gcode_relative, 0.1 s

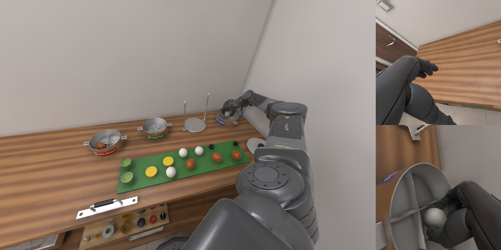R 376 -809 34, 10 -39 -91, 97 25 0, 20, tips 15 22 124, 15 70 125, 6 44 66, -10 42 59, -22 41 54. L 454 249 433, 0 0 -100, -100 0 0, 96, tips 15 12 123, 21 -106 124, 4 -106 125, -13 -107 122, -28 -104 102. Base. Head -46 38. Camera 83 -64 543, 51 -57 -65, -72 -70 5

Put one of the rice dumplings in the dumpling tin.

T1 G91 G1 X0.0 Y0.0 Z0.0 A0.0 B0.0 C0.0 S17.4
T1 M100 (thumb) 0.5 -2.0 0.3
T1 M100 (index) -0.2 1.4 0.3
